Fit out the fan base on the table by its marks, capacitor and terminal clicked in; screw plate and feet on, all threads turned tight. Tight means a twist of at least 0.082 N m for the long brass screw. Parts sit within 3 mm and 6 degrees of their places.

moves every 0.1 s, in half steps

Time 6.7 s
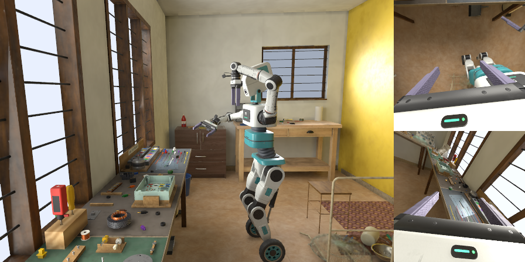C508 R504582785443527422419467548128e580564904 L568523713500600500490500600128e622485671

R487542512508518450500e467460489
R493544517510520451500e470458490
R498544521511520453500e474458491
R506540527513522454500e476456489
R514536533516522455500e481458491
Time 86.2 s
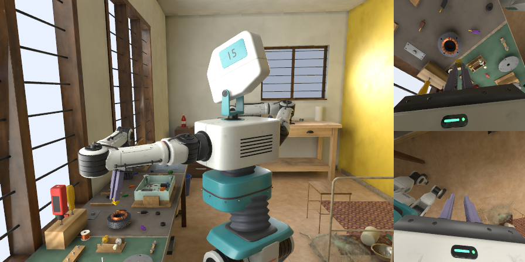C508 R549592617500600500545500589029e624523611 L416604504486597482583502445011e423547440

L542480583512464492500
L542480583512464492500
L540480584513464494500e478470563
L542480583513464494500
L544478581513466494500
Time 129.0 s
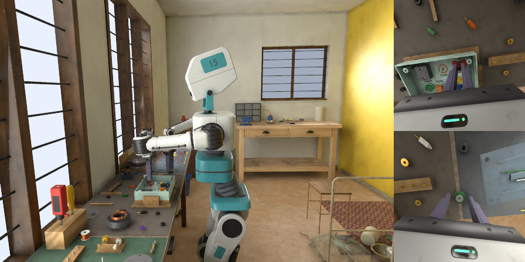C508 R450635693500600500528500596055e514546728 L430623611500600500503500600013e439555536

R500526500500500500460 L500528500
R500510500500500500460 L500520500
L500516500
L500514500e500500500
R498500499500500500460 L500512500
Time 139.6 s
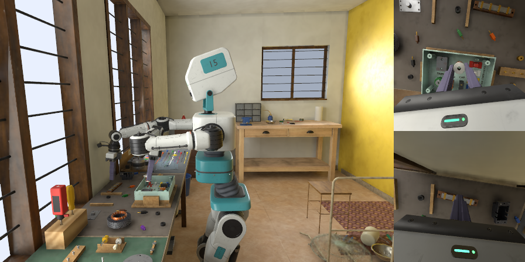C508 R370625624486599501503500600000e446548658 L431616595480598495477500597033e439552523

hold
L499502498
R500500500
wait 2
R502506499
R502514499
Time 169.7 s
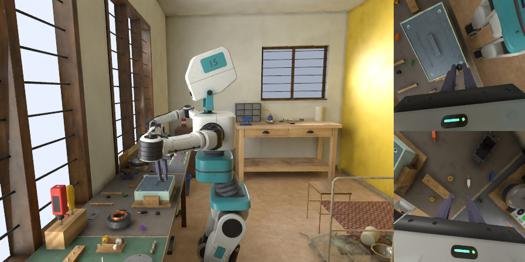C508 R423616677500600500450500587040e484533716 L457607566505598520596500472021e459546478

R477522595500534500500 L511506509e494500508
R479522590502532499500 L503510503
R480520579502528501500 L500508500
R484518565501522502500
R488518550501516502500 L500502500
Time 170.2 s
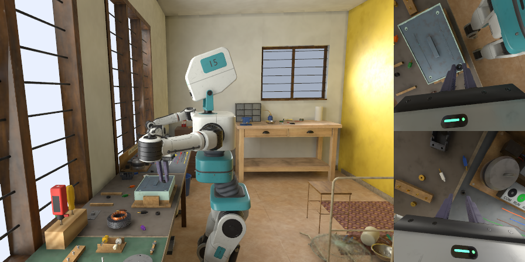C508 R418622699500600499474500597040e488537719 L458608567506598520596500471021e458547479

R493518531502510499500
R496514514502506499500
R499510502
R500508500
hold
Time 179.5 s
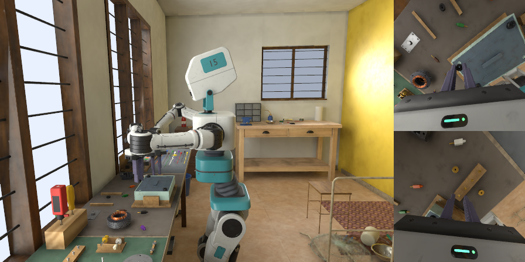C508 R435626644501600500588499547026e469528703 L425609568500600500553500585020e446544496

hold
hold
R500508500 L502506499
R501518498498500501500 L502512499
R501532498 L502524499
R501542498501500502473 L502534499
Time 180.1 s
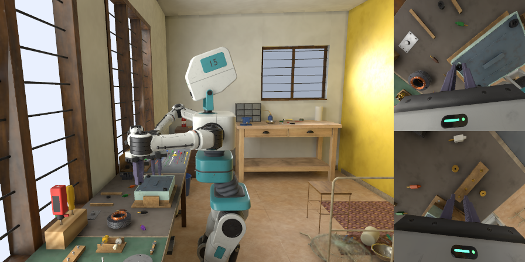C508 R435631643500600500588500547026e468530703 L425613568500600500553500585020e446546496

R499530498501500502500 L500536500
R499512498 L500532500
L500522500
L500516500
L500510500
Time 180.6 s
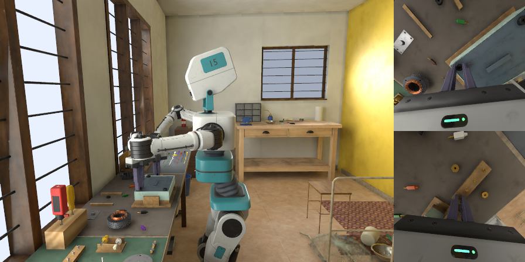C508 R435634643500600500588500547007e467532702 L425620568500600500553500585020e447550496

hold
L500502500
hold
hold
L500502500501500502510
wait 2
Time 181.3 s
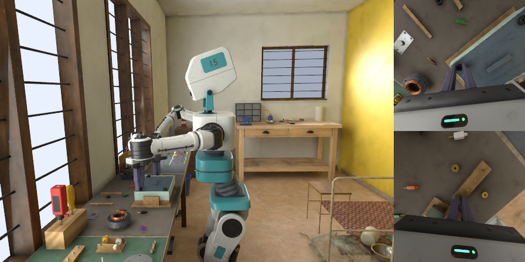C508 R435633643500600500588500547007e467532702 L425620568499600500553500585026e447550496

hold
R500496500 L500494500
R500490500 L498484501
R500482500 L489474504502502499510
R500472500 L474466510502508501500
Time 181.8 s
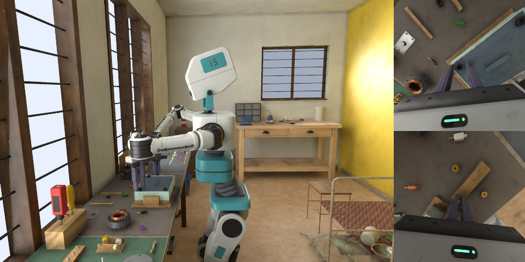C508 R435631643500600500588500547007e468531703 L424617568499600501553500585040e447549496

R501462498 L453464518503514503500
R502456493500498500500e507490502 L431468527504520507500e487480531
R505448482500492500500e502480493 L414478535505524509500
R510442465499486498500e497468484 L405486539507526508500
R515440445499480498500 L403498540509528510500
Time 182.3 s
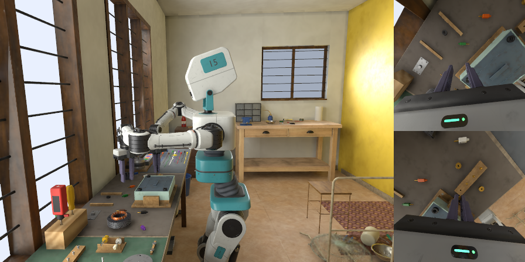C508 R436618639499600500585501552007e469525702 L405610576495600505568499573040e443545506

R520448429500476500500 L405512537509528510500
R523464418500474500500 L411526536509528510500
R526480408499472498500 L419538535509526510500
R529492403499472498500e456488424 L430544530509522508500
R528498401500472500500e459486414 L444544523506518506500
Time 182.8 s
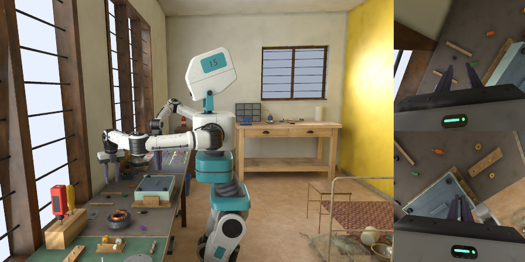C508 R443610616500600500570499572007e460520686 L383617585492598515584499554040e440551520

R530500399498472501500 L459538517504514507500
R530500399498472501500 L474530510504510505500
R528498401498474501500 L487522504
R528494401498474499500 L495516504
R529492403498474499500e489498409
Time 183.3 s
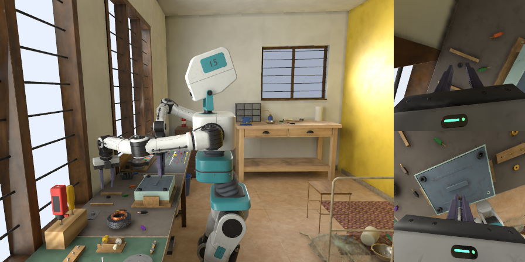C508 R451609589500600500549500587007e451519661 L376624588490598519588500547040e439555526

R528490406500474500500e495498409 L500504500
R525490417500476500500e499504421
R521492431498480501500
R514498450498486501500
R509506468498492501500
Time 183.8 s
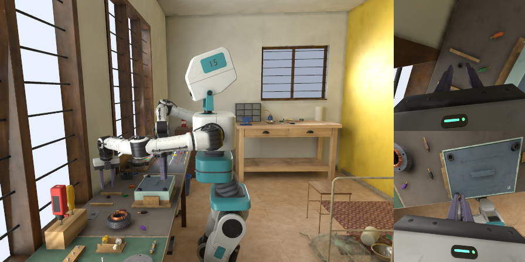C508 R457607569500600501531499595007e451520641 L376625588490598519588500547040e439556526

R504510484
R501510496500498500500
R498508501
hold
hold
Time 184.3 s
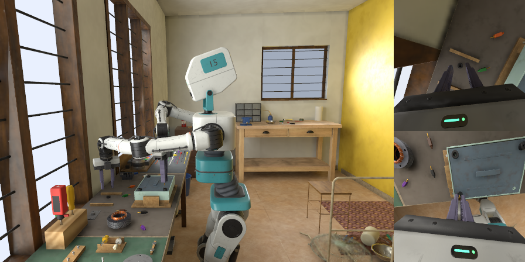C508 R458609567500600500529500596007e451522638 L376625588490598519588500547040e439556526

R500500500
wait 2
R500502500498500501500 L500508500
R502506501 L502518499
R503512503496500501500 L502530499
R502516501 L502540499e501516504
R500518500 L502546499e500516506
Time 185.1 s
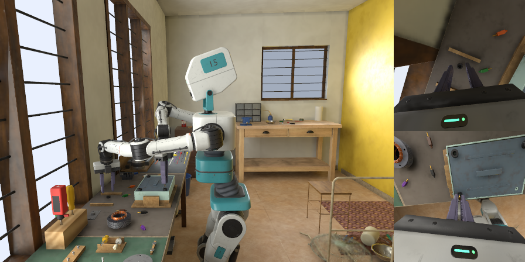C508 R458612567499600498529502596007e450522640 L377631588490598519588500547040e440558526

R500518500 L500546500500502500460
R500516500 L500530500
R500512500 L500510500500500500500
R502508499
R500506500 L500500500
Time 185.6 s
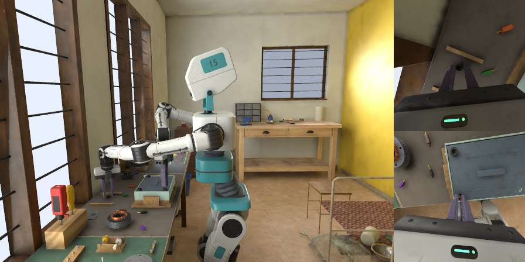C508 R458615567500600498529502596007e450524639 L377637588490598518588500547021e440561527

hold
hold
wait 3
R500502500
R500504500
R500508500
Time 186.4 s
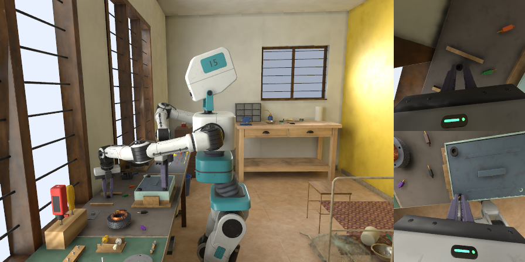C508 R458616567500600498529502596007e450525639 L377637588490598518588500547020e440561527

R500510500
hold
hold
hold
R500502500
R500504500498500501512
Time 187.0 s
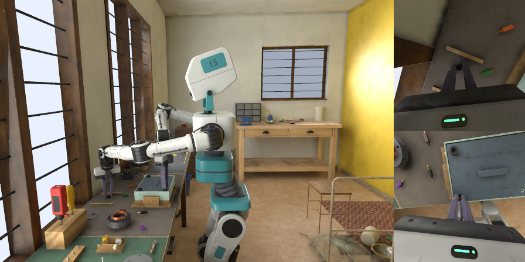C508 R458618567500600498529502596007e450526639 L377637588490598518588500547020e440561527

hold
R500500500500500500500
R500500500
R500498500
R499492504
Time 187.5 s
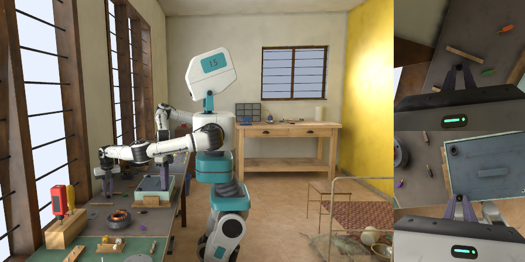C508 R458618567500600498529502596019e449526639 L377637588490598518588500547020e440561527

R499482511500502500507
R494474529500506500500
R489470552500508500500e503474551
R484474576500510500500e505474578
R480482592502512499500e509480589
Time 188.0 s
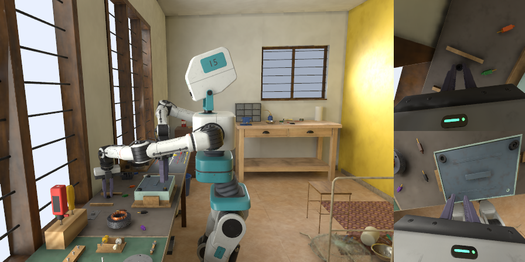C508 R456611578499600497534503594026e450521651 L377637588490598519588500547020e440561527

R479492601502514499500e513488596 L502492501
R477496603502516499500e518494599 L504478501
R478498605502516499500e526498599 L516462505500498500500
R480500605501514498500e533500594 L535450512500496500500
R479500603502514499500 L556444520499494498500
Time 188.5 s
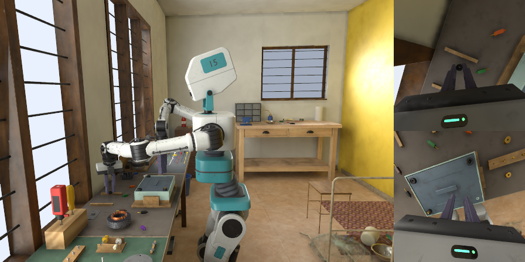C508 R450610603499600498546502589026e456519678 L379631589490598518588500548020e440557523

R479500603502516499500 L573444526499492498500
R477502603502516499500 L582446529499492498500
R477504603502514499500 L585448531501492498500
R479508603504514499500 L589456531501492498500e500472487
R479516601504514499500 L592466535499492498500
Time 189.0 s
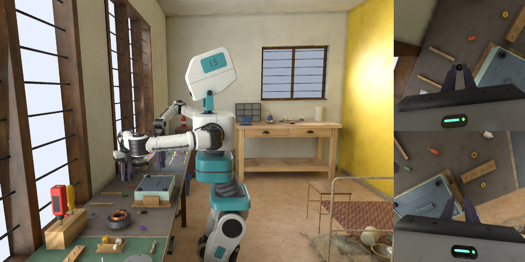C508 R444611634500600498559501581026e470523702 L402616597488598518584500555020e440550516

R478524599502516501500e552522555 L595478536499492498500
R480532598502516499500e554524553 L597486537499492498500
R480534592502514499500e546528542 L599490537499492498500
R481534587502512499500e542526535 L599490537499492498500
R484528576502512501500e535518525 L598490535499492498500
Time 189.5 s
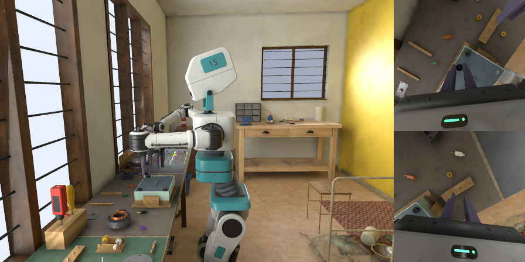C508 R438619659500600499569501572026e484531716 L429611607487598516579500561020e439547521

R487524560502510501500 L598490535499492498500
R491522540 L595486536501492498500
R495520525500504500500e509520508 L587484532502492499500
R497516511e504520505 L575484527500494500500
R499510502e498514501 L561488523499494498500
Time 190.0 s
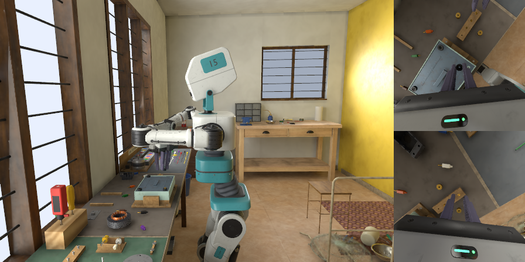C508 R436625670500600499573500568026e489536719 L453607616485598515574501567020e439544534

R498506499e498508501 L541496517
L523504508
L511508503
L504508501
L500506500
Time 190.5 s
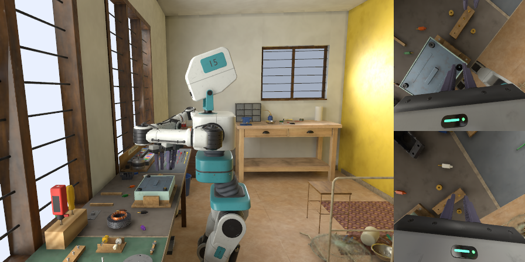C508 R436626669500600499573500568026e488537719 L459608618486598515573500568020e439544539

L498504501
hold
hold
hold
R500508500 L502506499
R500520500502498499500 L501512498
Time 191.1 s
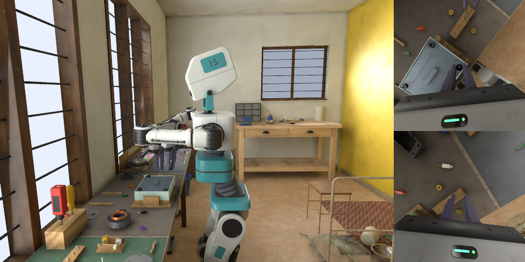C508 R436626669500600499573501568026e488537719 L459609618486598515573500568020e439545539

R500534500 L499524498501500502500
R500540500500500500473 L499534498
R500528500500500500500 L500536500
L499532498
R500502500 L499522498
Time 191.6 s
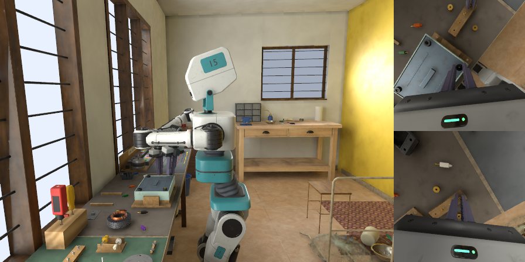C508 R436633669500600500573500569008e486539718 L459617618486598515573500568020e439549539

L500516500
L501510502
L500506500
hold
hold
L500506500500500500510
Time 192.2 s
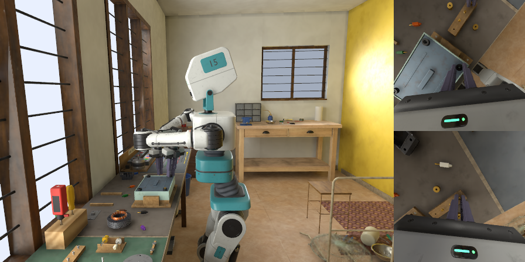C508 R436633669500600500573500569007e486539718 L459619618485598516573500568020e439550538

L500506500500500500509
hold
hold
hold
hold
R500498500 L498494501
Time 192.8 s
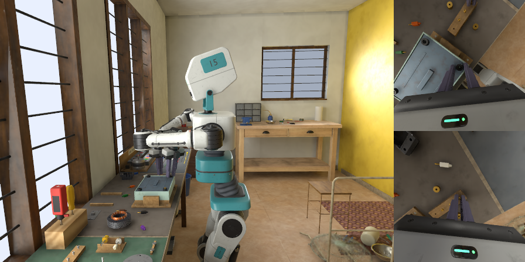C508 R436633669500600500573500569007e486539718 L459620618485598516573500568029e439550539

R500492500 L498484499
R500480500 L493466492500498500539
R500468500 L488448481500496500500
R499460496 L476438463500492500500e498462461
R496458489500496500500 L465432446500490500500e500456439
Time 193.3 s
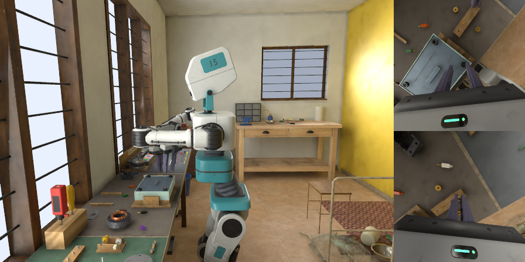C508 R436627669500600500573500569007e487537719 L456609614485598515571500570051e439544533

R493460469500490500500 L455430436500488500500
R489464445500484500500e462472472 L452430433501486502500
R485466423500478500500e446468460 L452430433501486502500
R483468409500474500500e437476450 L454430431500486500500
R480468401500472500500e434476443 L452430431500486500500
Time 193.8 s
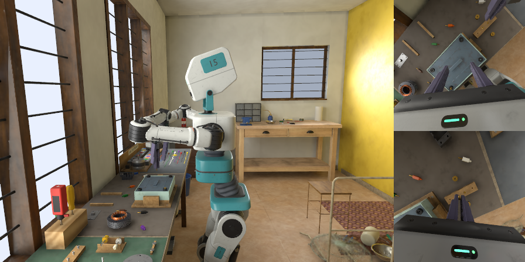C508 R433617653500600501560500580007e477531711 L444590595482597515562500579068e442535513

R480470400500470500500e436474436 L452430431501486502500
R480470401498470501500 L452430431499486502500
R481470405498472501500 L452430431499486502500
R484474415498476501500 L449440430500486500500
R487480429498480501500 L446454425500486500500
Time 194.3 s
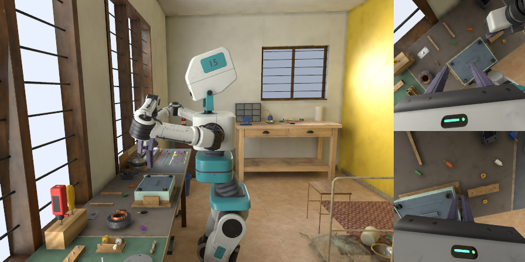C508 R428609627500600501537500593007e461526692 L431571577479597513551500586068e449529497

R490490447500484500500 L444470419501486502500
R493498464500490500500 L440486414499486502500
R497506482498494501500 L437496410499486502500
R496510495 L437500410499486502500
R498508501 L437500410501486502500e529510460
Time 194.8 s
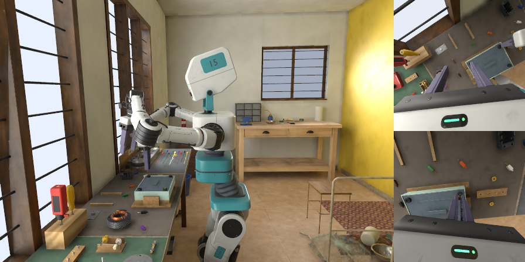C508 R426609619500600500529500596007e457526686 L414567553477597510540500592068e456533483

R500504500 L437500410501486502500e529506464
L436500409499486504500
L437500410499486502500
L437500410499486502500
L437500410499484502500
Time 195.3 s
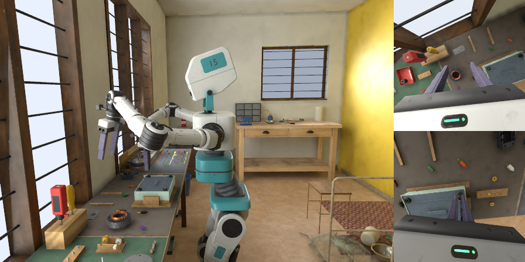C508 R426610619500600500529500596007e457527686 L397567528475596507528500596068e462535476

L437500410501486502500
L437500410501486502500
L437504410499486504500
L438512412499486504500e499496502
L440520414499486502500
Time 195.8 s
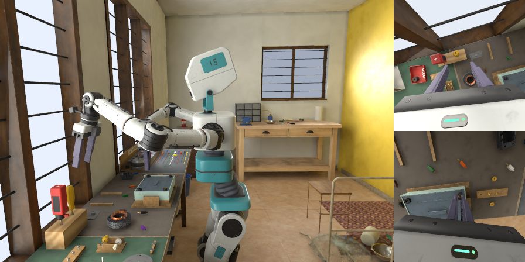C508 R426609619500600500529500596007e457526686 L382568506473596505516499599068e462535476

L442528419499486502500
L447534428499488502500
L454532439499488502500
L465526454499492502500
L477524472499494502500
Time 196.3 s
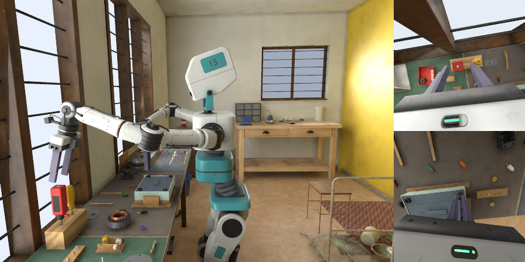C508 R426609619500600500529500596007e457526686 L368576485472596502504499600068e458536480

L487520485
L494514494
L498508499
hold
L501502502
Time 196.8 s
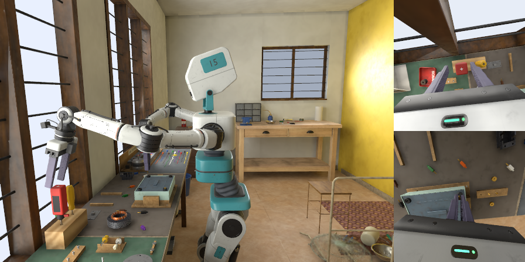C508 R426609619500600500529500596007e457526686 L366579483471596501503500600068e457538480

hold
hold
hold
R501504502502500499500 L499508502
R502506501 L497518505498500501500
R502512501501500498500 L497536505498502501500
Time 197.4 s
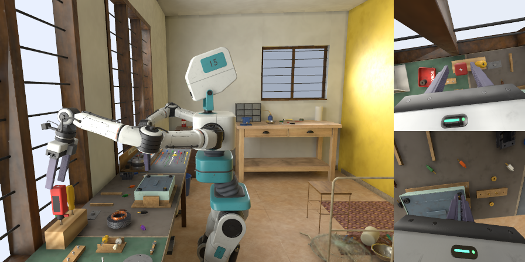C508 R426610619500600501529499596007e457527685 L366582484470596501503500600068e458539480

R503516503501500498500e499498496 L499550504
R502518501e499498496 L499562502
R500516500e497506497 L501566502
R500516500 L500564500
R500512500 L500556500500500500460
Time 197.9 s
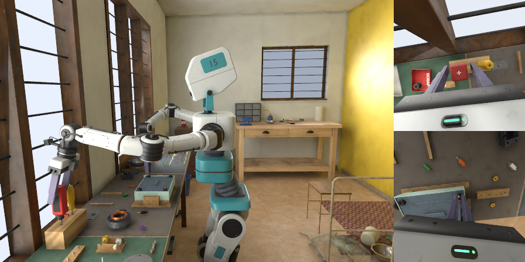C508 R427615619501600501529498596007e456528684 L366598484470596500504501600068e459546477

L500536500500500500460
R500504500 L500514500500500500460e501498498
L500500500500500500460
L500498500500500500460
L500498500500500500490
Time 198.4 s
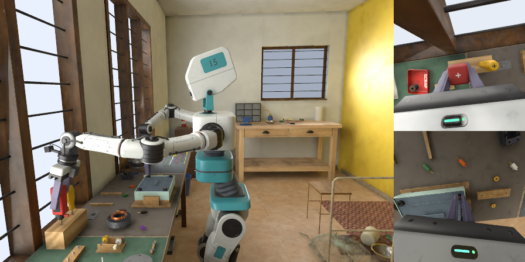C508 R427616619501600501529498596007e456528684 L366602484471596501504501600042e460547477

L500498500500500500490
L500498500500500500490
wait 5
L500496500
hold
hold
R500502500 L501496502
R499506498
R499508498
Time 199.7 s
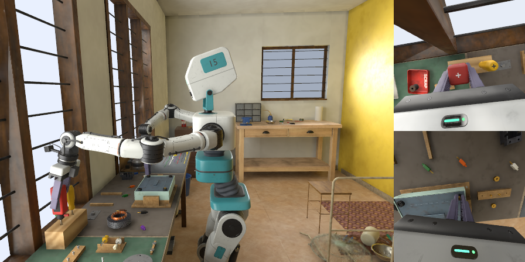C508 R427617619501600501529498596007e456529684 L366602484471596500504501600042e460547477

R500508500
R501506502
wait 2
R500500500
hold
R500502500
R500502500500500500512
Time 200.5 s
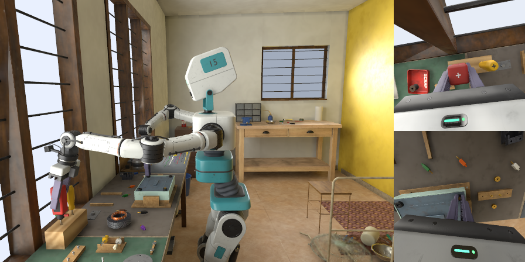C508 R427618619501600501529499596007e455529684 L366602484471596501504501600042e460547477

R500502500
hold
hold
hold
hold
R502498499
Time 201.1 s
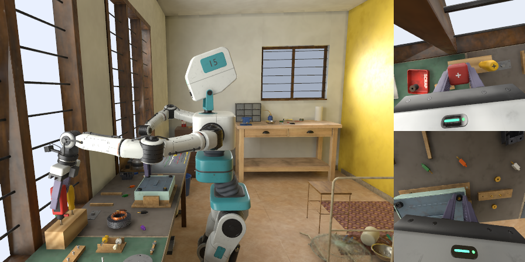C508 R426618619501600501529498596019e455530684 L366602484471596501504501600042e460547477

R502492501 L500494500
R502484506500504500507 L502492499
R503474518500510500500 L502492499
R507470531500518500500 L500492500
R512476546500526500500
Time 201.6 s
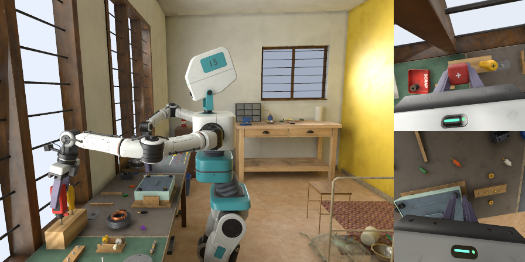C508 R428612624501600501538499592026e458527688 L366601484471596501504500600042e460547477

R515482556500534500500
R517490562500536500500
R517494562500536500500e539492547
R516504560500536500500
R515516556500536500500
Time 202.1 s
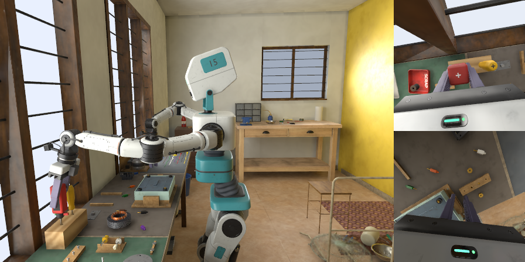C508 R432611640501600500567499574026e468526701 L366601484471596501504501600042e460547477

R513530550502536499500
R512538545502536501500
R512544540501534502500
R511542536500528500500
R508536527500520500500
